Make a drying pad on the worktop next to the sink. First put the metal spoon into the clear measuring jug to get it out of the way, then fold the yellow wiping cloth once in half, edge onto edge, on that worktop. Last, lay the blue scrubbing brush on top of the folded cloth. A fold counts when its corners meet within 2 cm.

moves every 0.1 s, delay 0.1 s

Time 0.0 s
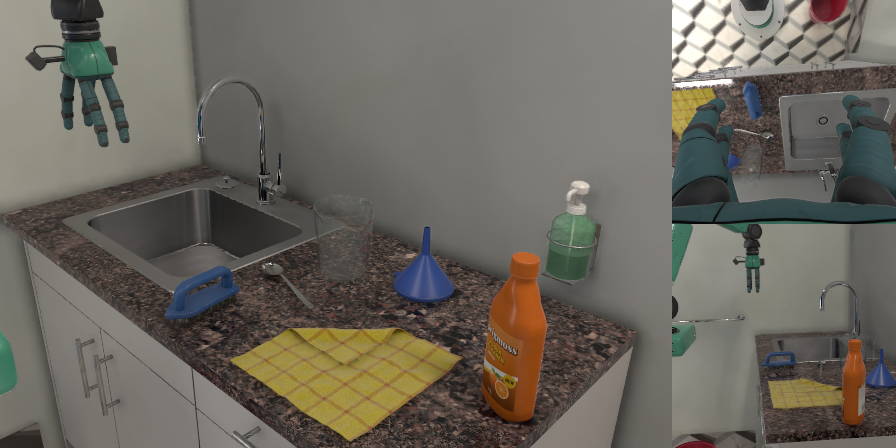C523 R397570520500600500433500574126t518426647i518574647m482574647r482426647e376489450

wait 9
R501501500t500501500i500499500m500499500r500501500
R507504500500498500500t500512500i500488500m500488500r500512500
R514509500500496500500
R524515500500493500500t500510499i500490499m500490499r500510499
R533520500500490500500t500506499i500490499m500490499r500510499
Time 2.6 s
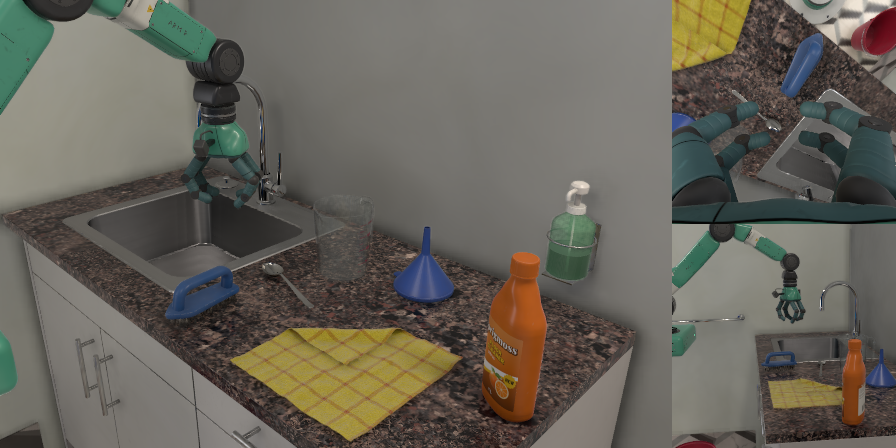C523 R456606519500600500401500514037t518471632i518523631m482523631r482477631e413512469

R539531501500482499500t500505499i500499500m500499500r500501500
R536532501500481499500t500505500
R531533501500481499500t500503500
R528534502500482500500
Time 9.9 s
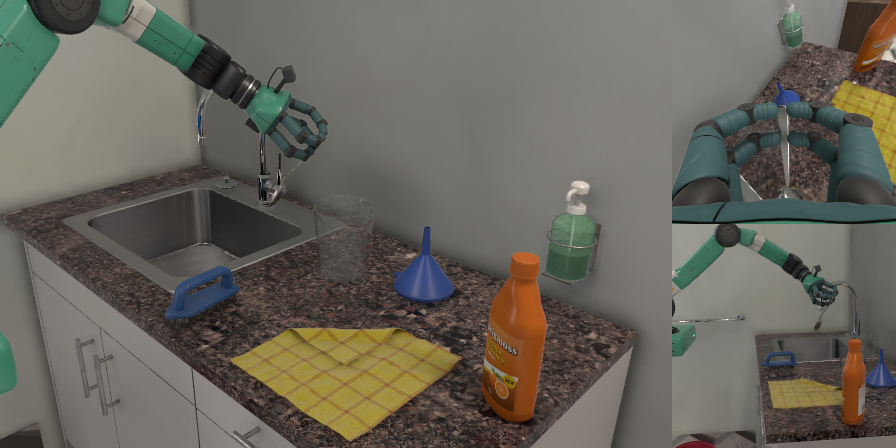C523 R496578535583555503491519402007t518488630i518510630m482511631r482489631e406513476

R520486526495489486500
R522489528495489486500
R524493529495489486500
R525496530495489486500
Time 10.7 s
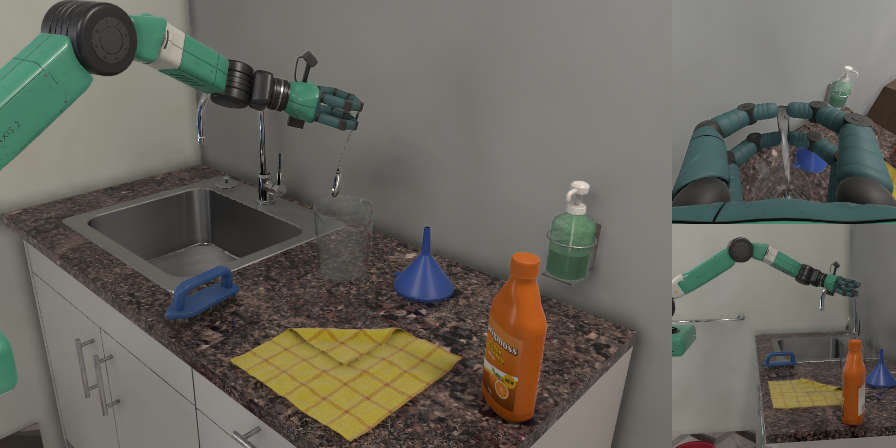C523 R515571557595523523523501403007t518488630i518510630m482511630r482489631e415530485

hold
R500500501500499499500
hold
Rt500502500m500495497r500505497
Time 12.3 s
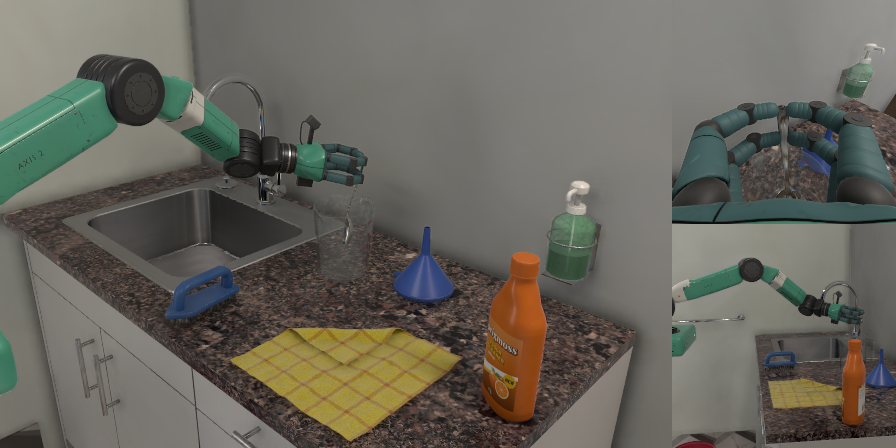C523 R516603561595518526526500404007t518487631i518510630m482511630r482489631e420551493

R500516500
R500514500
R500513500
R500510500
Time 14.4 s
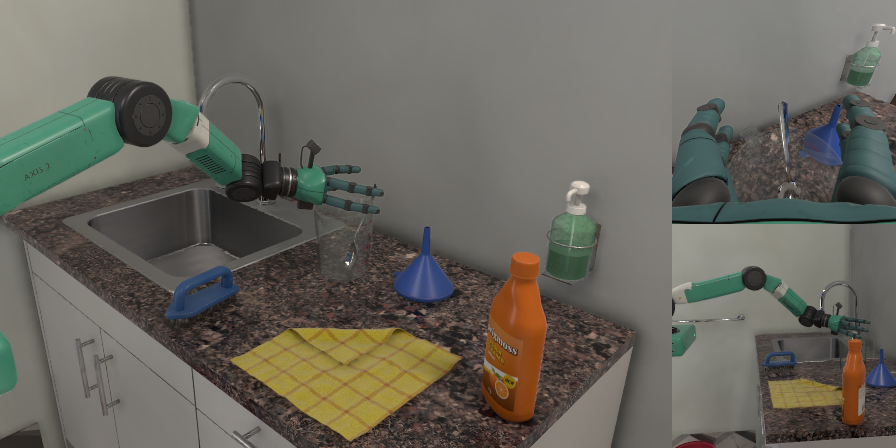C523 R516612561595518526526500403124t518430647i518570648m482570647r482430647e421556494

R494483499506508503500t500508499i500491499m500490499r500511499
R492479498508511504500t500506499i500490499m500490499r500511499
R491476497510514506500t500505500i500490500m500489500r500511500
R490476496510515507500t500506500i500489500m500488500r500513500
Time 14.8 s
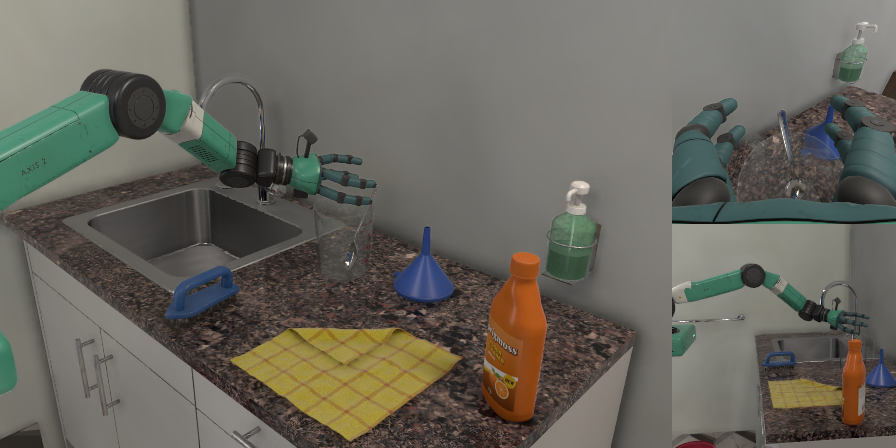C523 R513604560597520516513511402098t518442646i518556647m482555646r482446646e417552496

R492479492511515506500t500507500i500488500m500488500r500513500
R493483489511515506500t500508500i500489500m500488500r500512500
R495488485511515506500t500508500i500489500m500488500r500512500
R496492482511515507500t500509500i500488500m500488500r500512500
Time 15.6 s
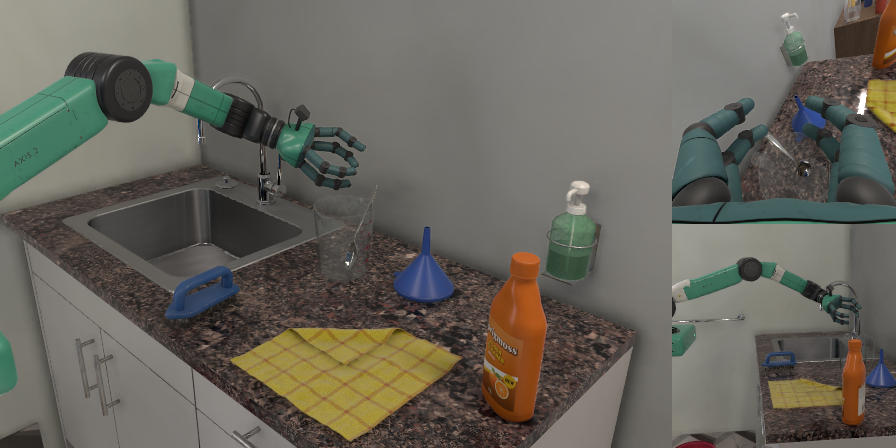C523 R509595545591538484467540415050t518463647i518529647m482527647r482475646e415545494

R501505471511515507500t500512500i500496500m500497500
R501505471511515507500t500507498i500487496m500486496r500513496
R501506471510515507500t500504500i500499500m500499500r500501500
R500505471510515506500t500508498i500489497m500489497r500511497
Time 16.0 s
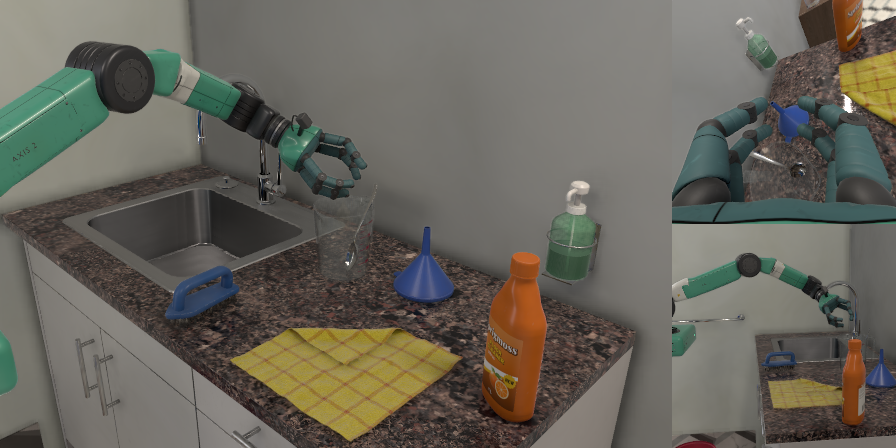C523 R508598533582551472446549431026t518476646i518518645m482518645r482482645e417541491

R501504471511515506500t500501501i500505502m500505502r500494502
R501505470511514506500i500505501
R501505470511515507500r500493502
R501506471511515507500
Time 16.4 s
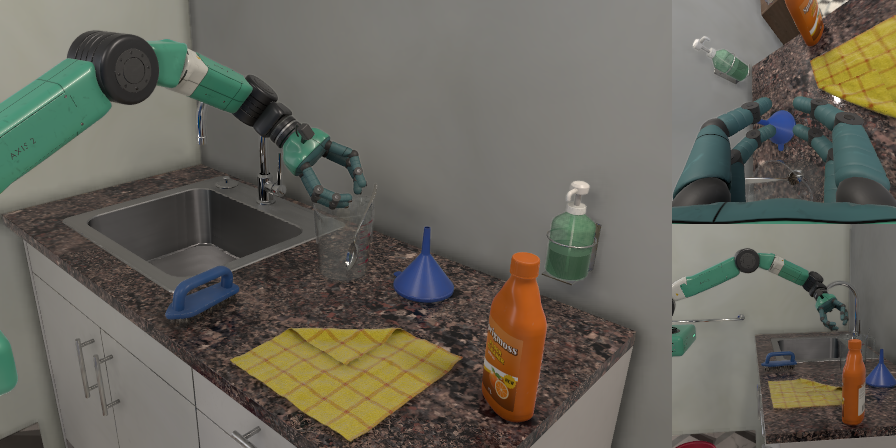C523 R508601520570562465430553453027t518478646i518521646m482521647r482479646e421536485

R501506472511515507500t500499500
R501508473511515506500
R501510473511515506500
R501511475511514507500
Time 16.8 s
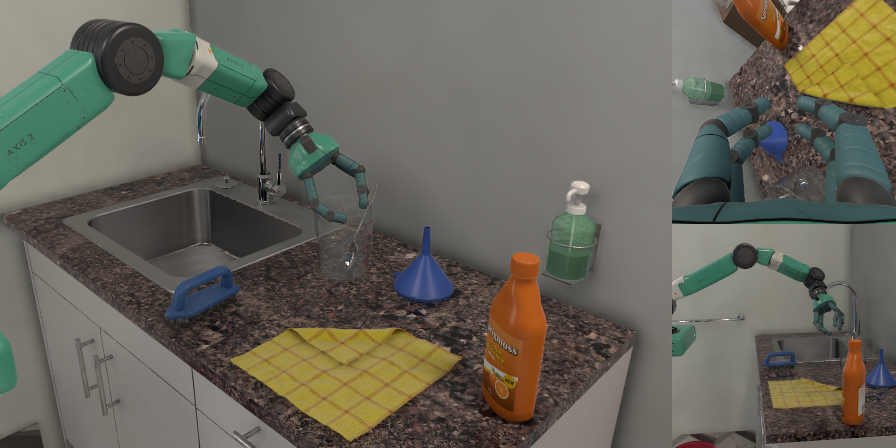C523 R508604508556574462417552479030t518477646i518523647m482523647r482477647e425532479

R501512476511514507500
R502514476511515507500
R502515477511515506500
R502516479511515506500
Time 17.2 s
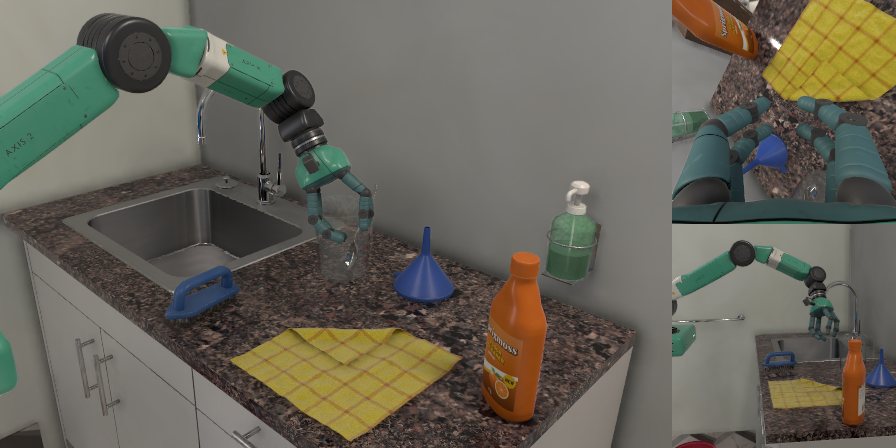C523 R508610498540585465411545505030t518477646i518523647m482523647r482477647e430531472

R501518480511515507500
R501520481511514507500
R502522482511514506500
R502522483511515506500
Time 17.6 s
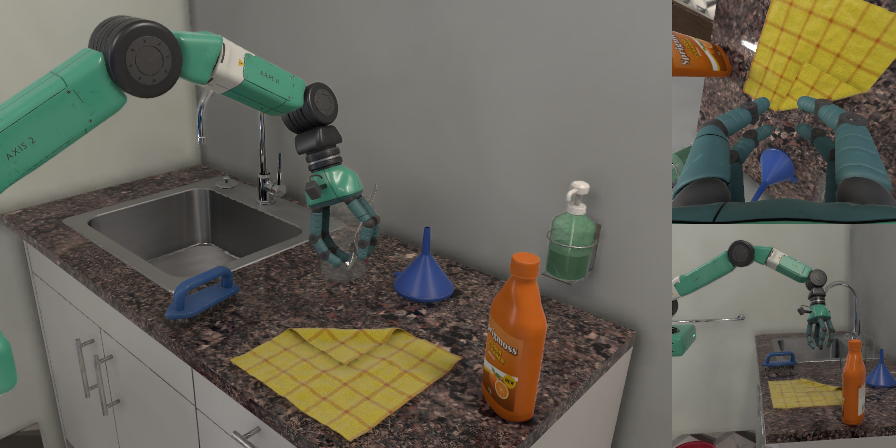C523 R508618490525593472411533531030t518477646i518523647m482523647r482477647e436532466

R502524484511515507500
R502525485511515507500
R502526485511514506500
R502527486511514506500
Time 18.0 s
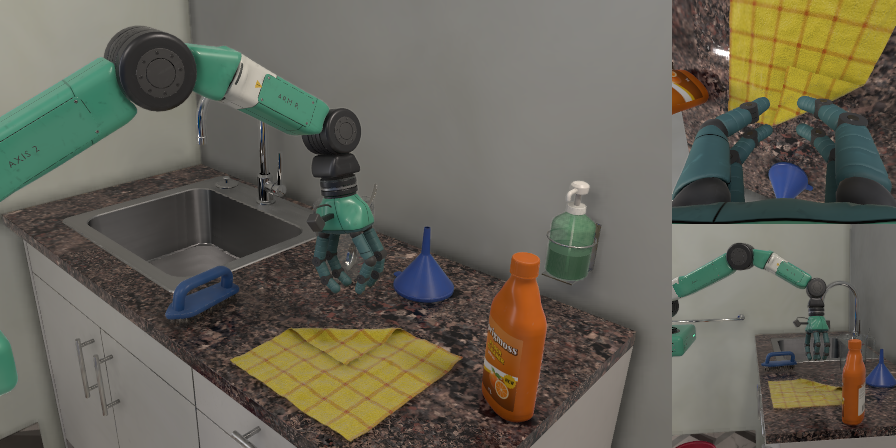C523 R509628484512598484418519554030t518477646i518523647m482523647r482477647e443535459

R501526487511514506500
R502522489509512505500
R501517491507509504500
R501511495505506503500
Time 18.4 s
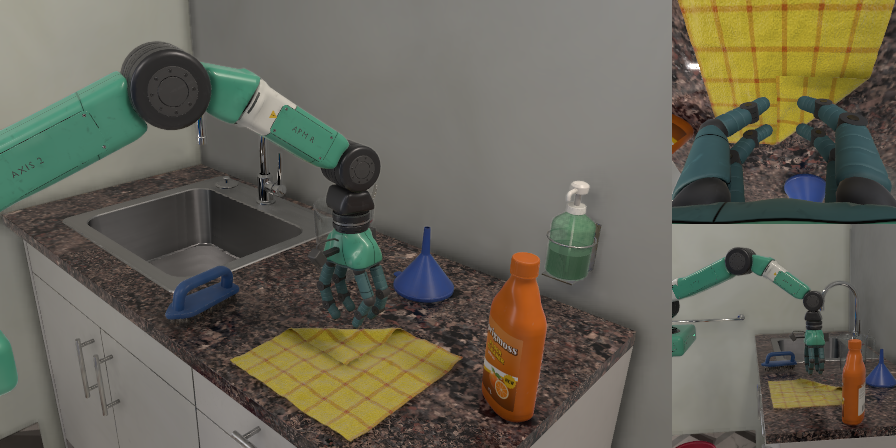C523 R509639479502600497429504570030t518477646i518523647m482523647r482477647e448540453

R500505497
hold
hold
hold
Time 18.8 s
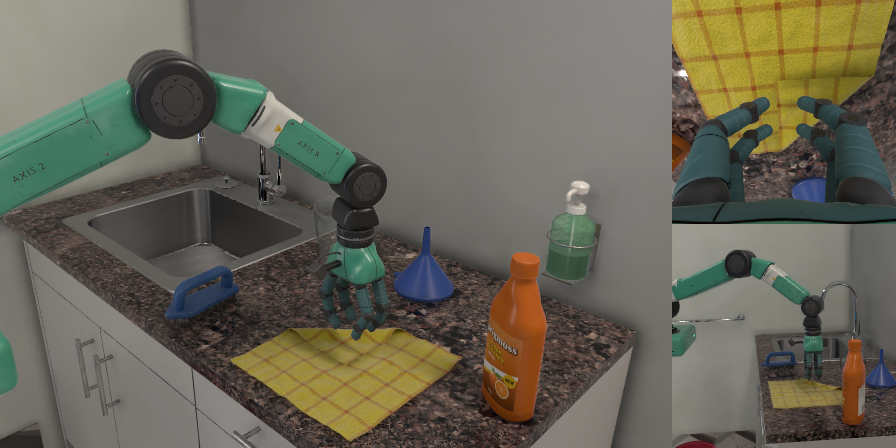C523 R509641478500600500431500573030t518477646i518523647m482523647r482477647e449540452

R500507501
R500514501499498499500
R499520501499497499500
R499522501499497498500
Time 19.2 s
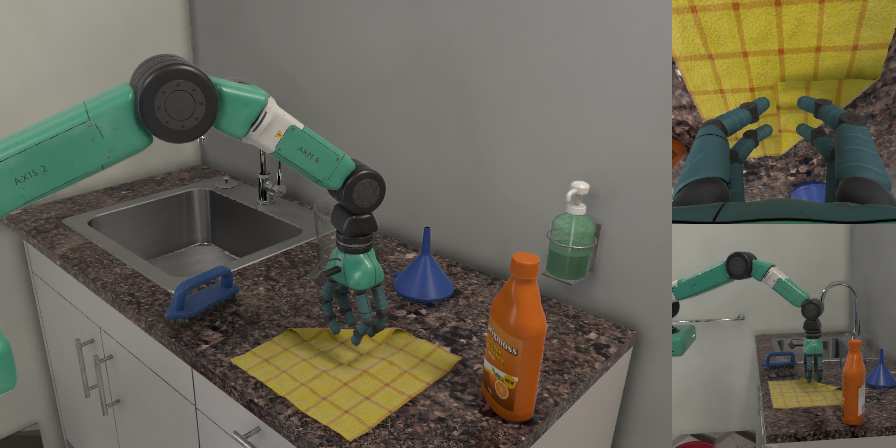C523 R509645478501600499430501571030t518477646i518523647m482523647r482477647e449543453

R499520500
R499515500
R500511500
R500509500
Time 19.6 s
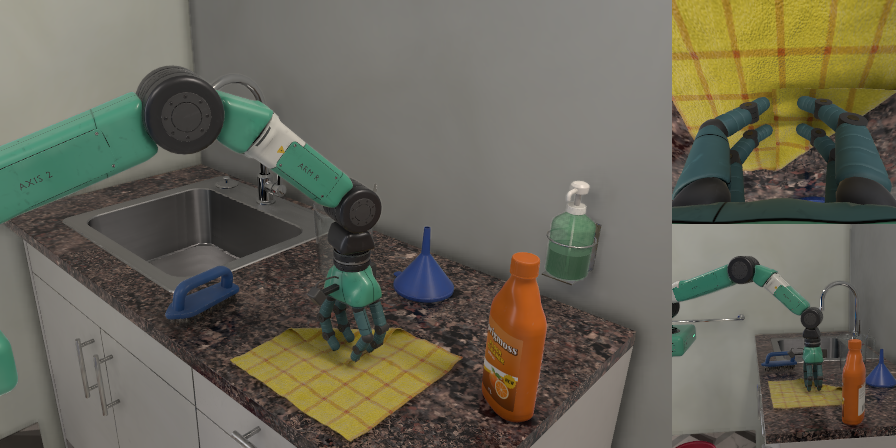C523 R509652478502600498429503570030t518477646i518523647m482523647r482477647e451547454

R501506500
hold
R500500500
hold
Rt500505500i500495500m500495500r500505500
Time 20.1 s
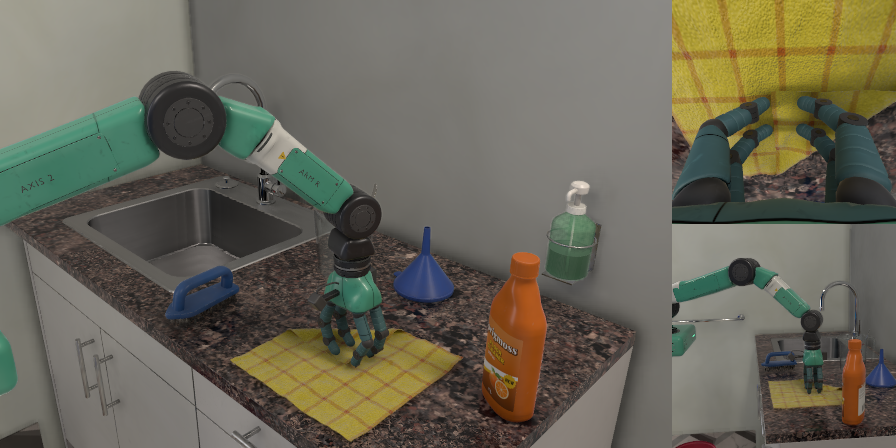C523 R509654478502600499429502570030t518477646i518523646m482523647r482477647e451548454

R499501502
R498501503t500505500m500495500r500505500
R497501503t500505500i500495500m500495500r500505500
R497501502t500505500i500496500m500495500r500505500
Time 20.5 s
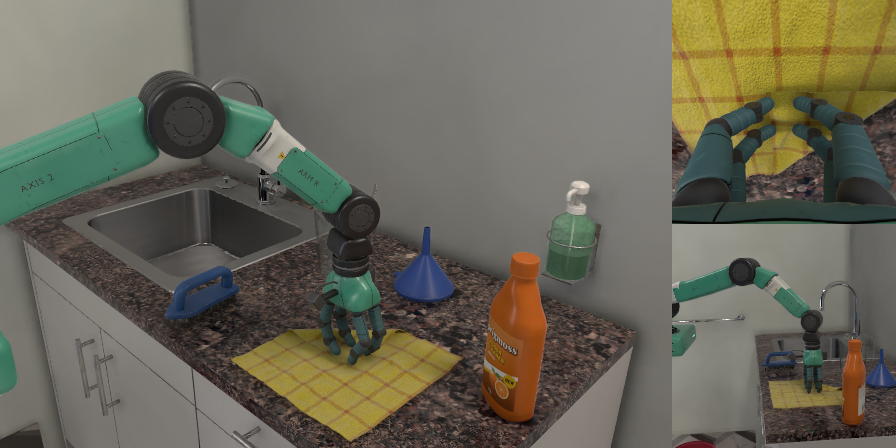C523 R508654479502600499429503570018t518483646i518517646m482516647r482483647e451547455

R497500503t500505500i500496500m500495500r500505500
R497500503t500505500i500496500m500495500r500505500
R497501503t500505500i500496501m500495500r500505500
R497501502t500505500i500496501m500495500r500505500
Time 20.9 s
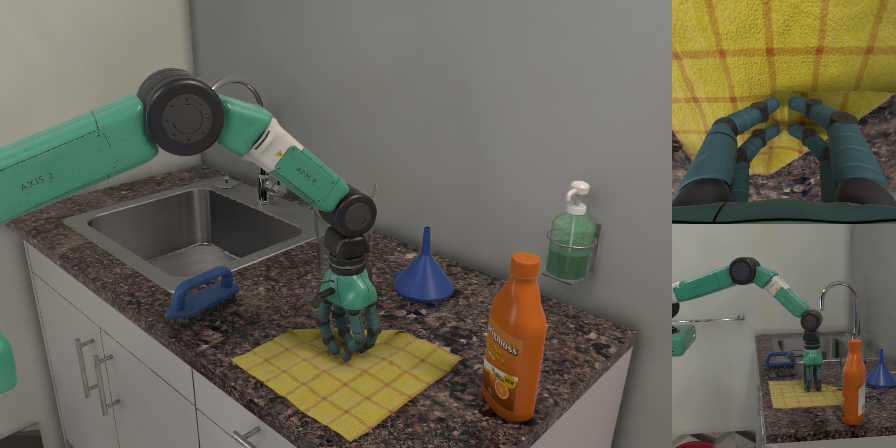C523 R507654480502600499429503570006t518490647i518512646m482510646r482489647e450547455

R497500502t500505500i500496500m500495500r500505500
R498501502t500505500i500495500m500495500r500506500
R499501502t500505500i500495500m500495500r500506500
R499500501t500506500i500495500m500494500r500507499
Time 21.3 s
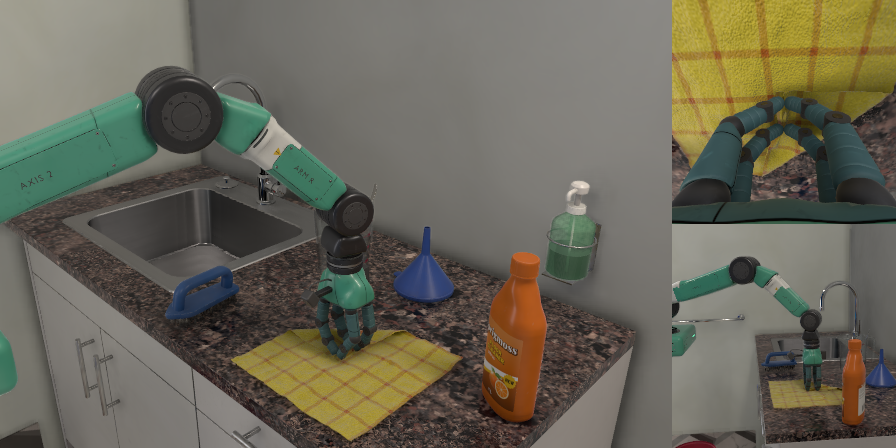C523 R506654481502600499429503570000t518493648i518508647m482507648r482492648e450546456

R499495500500502501500t500502499i500493499m500493499r500508498
R500489499500504501500t500504498i500496498m500495498r500505497
R499483494501506501500t500516492i500479489m500477488r500524488
R498480489501507501500t500528483i500464475m500463473r500538474
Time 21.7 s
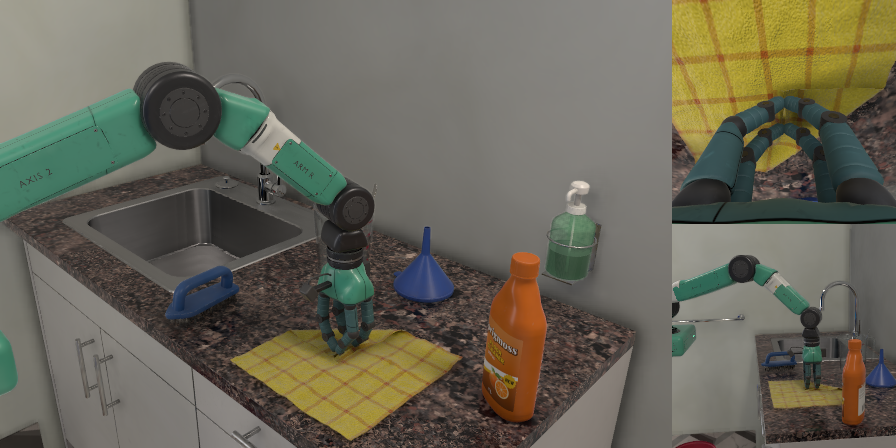C523 R505650480501600499432501574000t518496647i518507647m482505648r482494648e449543455

R497481488501507501500t500535475i500454462m500454460r500547460
R498486491501506501500r500546461
R498493495500504500500t500499500i500498499m500499499r500501499
Rt500498500
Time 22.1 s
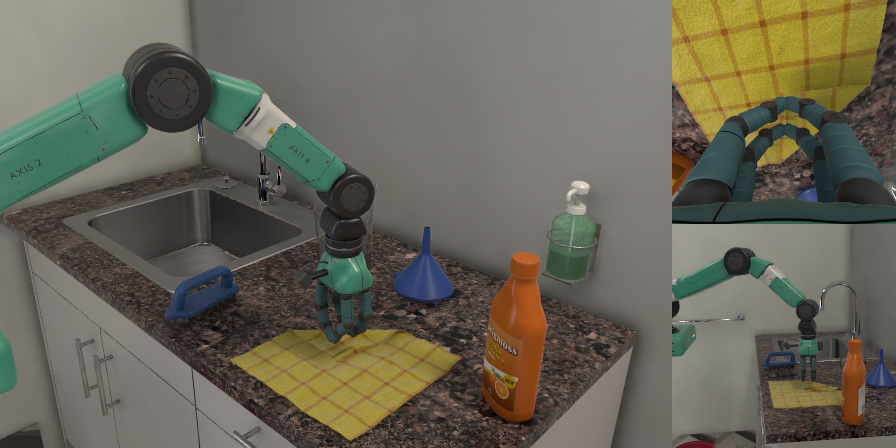C523 R504644476500600500439500579000t518497647i518507647m482505648r482495647e447538452

R500500500t500501499i500495498m500496498r500504498
Rt500515492i500476487m500477487r500523487
Rt500517491i500475486m500475486r500524486
Rt500511494i500483491m500483491r500516491
Rt500506497i500490495m500490495r500509495
Rt500501499i500495498m500496498r500503498
Rr500504498
Rt500503498m500495497
R500503503500499500500t500501498i500497498m500498498r500503498
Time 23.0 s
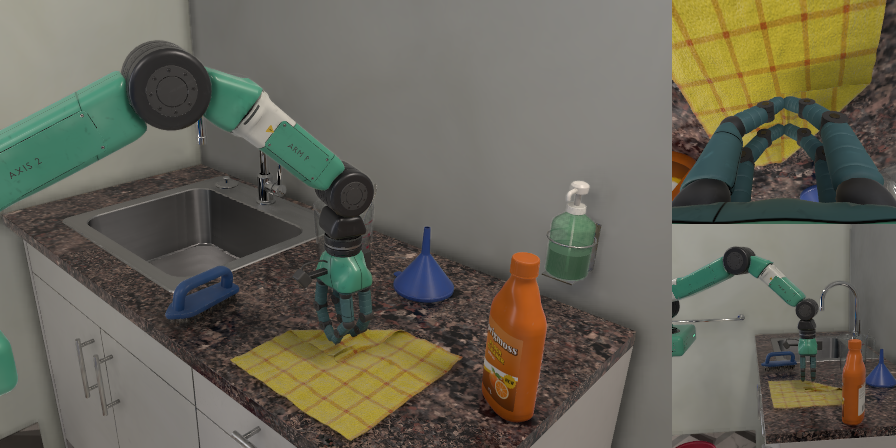C523 R504644476500600500439501579000t518494647i518506647m482506647r482494647e447538452

R500507507500497500500t500492499i500507499m500507499r500493499
R500510511500496500500t500484500i500516500m500516500r500484500
R500511513500496500500t500484501i500517501m500517501r500482501
R500511512500496500500r500488501
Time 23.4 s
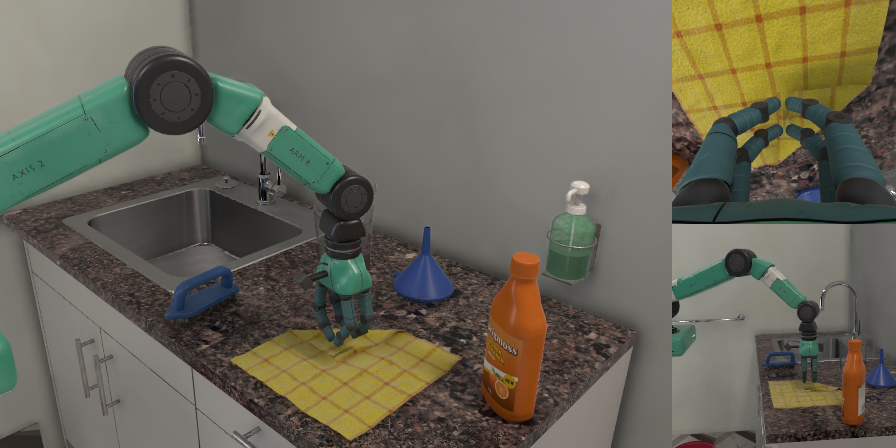C523 R504647480500600500436500577017t518482646i518516647m482516646r482484646e448541454

R500511510500497500500i500505500m500505500
R500511506500498500500r500499500
R500510503t500501500
R500509501
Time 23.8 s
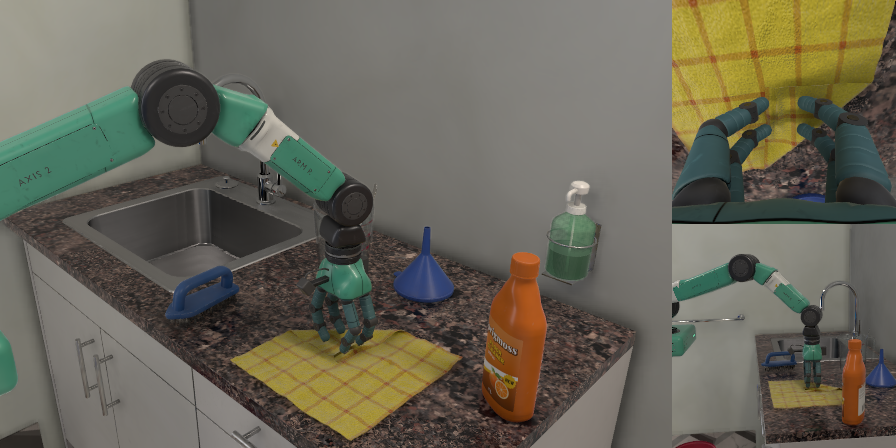C523 R504652483500600499433500574032t518476647i518524647m482524647r482476647e449545457

R500509501i500499500r500501500
R500507500m500499500
R500503500
Rr500501500
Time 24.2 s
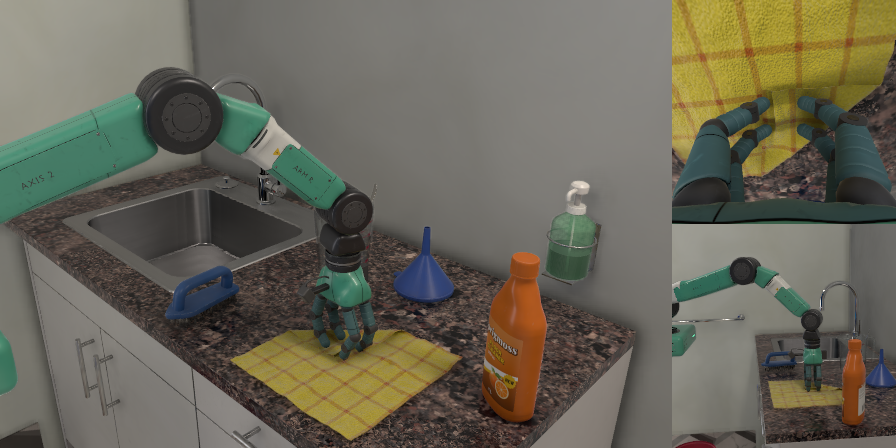C523 R505654483500600500433501574030t518477647i518523647m482523647r482477647e449547457

Rm500499500
Rt500502500i500498500m500499500r500502500
R499502501t500505500i500495500m500495500r500505500
R498502502t500505500i500495500r500505500
R497502503t500505500i500495500m500495500r500505500
R497502503t500502499i500498499m500498499r500502499
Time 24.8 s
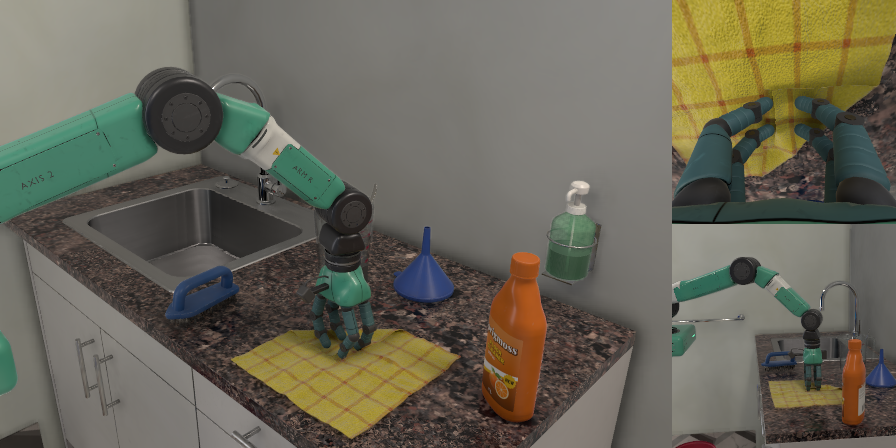C523 R504654484501600500433501574021t518482647i518519647m482519646r482481647e449547457

R497502502t500515494i500480492m500480492r500521492
Rt500525488i500467482m500466482r500534482
Rt500523488i500468481m500468481r500533481
Rt500515493i500478489m500478489r500522488
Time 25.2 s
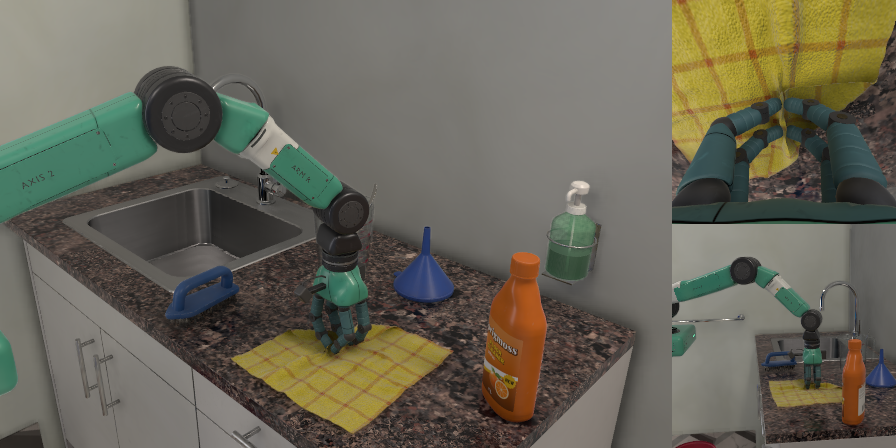C523 R503655485500600500433501574000t518492643i518508643m482508643r482492643e449547458

Rt500510496i500485494m500485494r500515493
Rt500506498i500491497m500491497r500510497
Rt500503499i500495499m500495499r500506499
Rt500512495i500483492m500483492r500518492
Rt500523487i500469480m500468480r500532479
Rt500528482i500463473m500462473r500538472
Rt500528482i500462472m500462472r500538471
R500500500
R500499500
R500498500
R500498500
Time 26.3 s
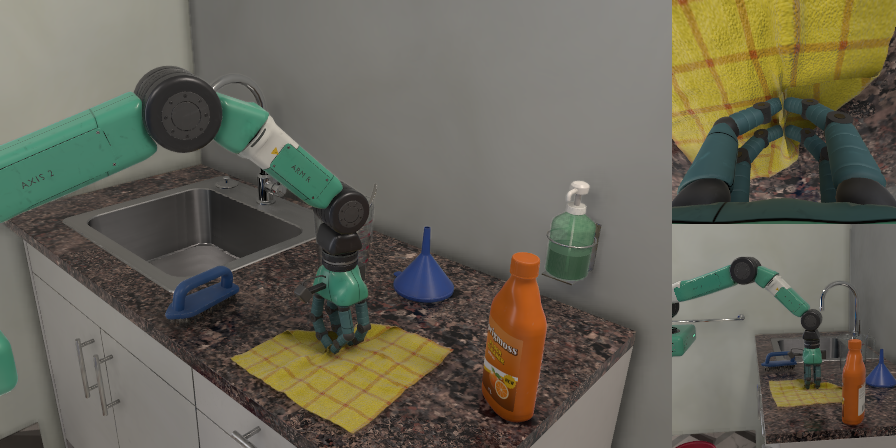C523 R503654485500600500433501574000t518492644i518507644m482508644r482492644e449546458

R500495500
R500490499500501500500
R500486497500502500500
R501484494500504500500
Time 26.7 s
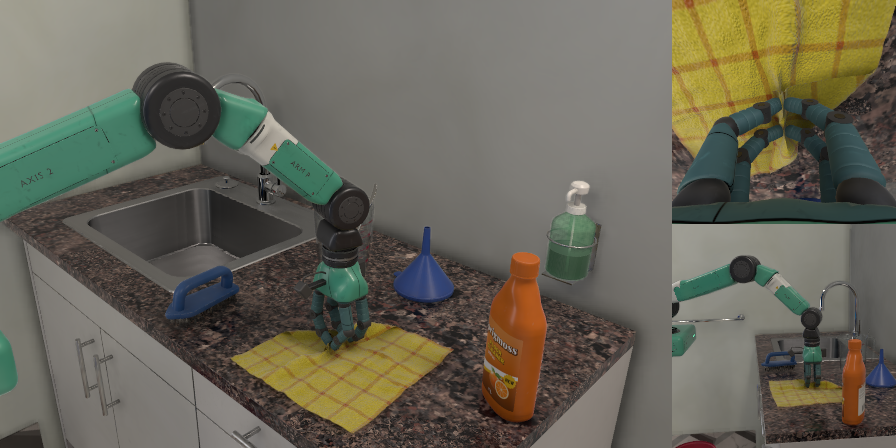C523 R503651484500600500434501575000t518492644i518507644m482508644r482492644e448544457

R501484491500504500500
R501486491500504500500
R500491494
hold
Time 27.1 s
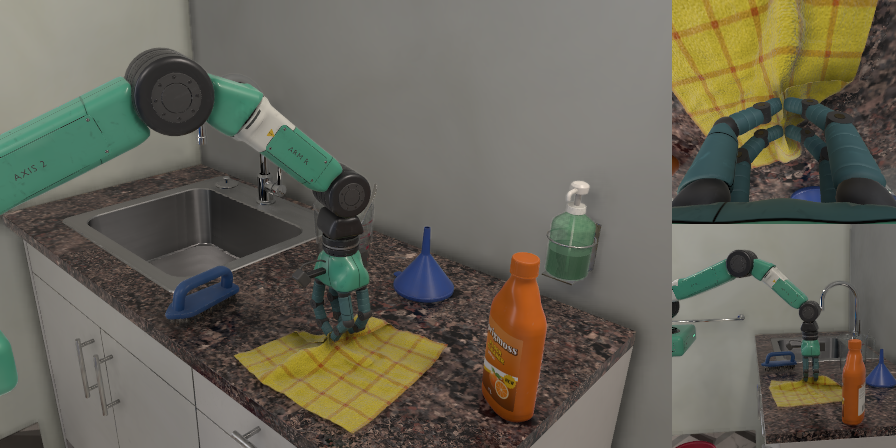C523 R504645481501600500438501578000t518492644i518507644m482508644r482492644e447539455

R500500499
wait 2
Rt500524485i500465476m500466477r500535476
Rt500497502i500504503m500504503r500497503
hold
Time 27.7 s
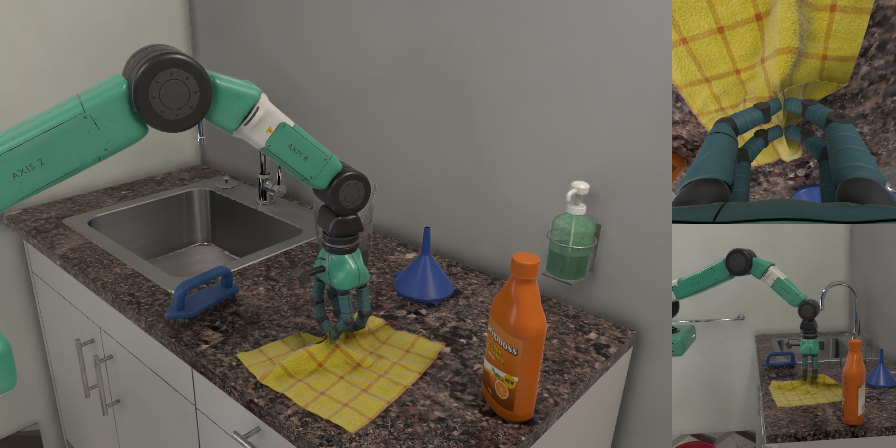C523 R504645481500600500438501578000t518492644i518507644m482508644r482492644e447539454

hold
hold
Rr500499500
hold
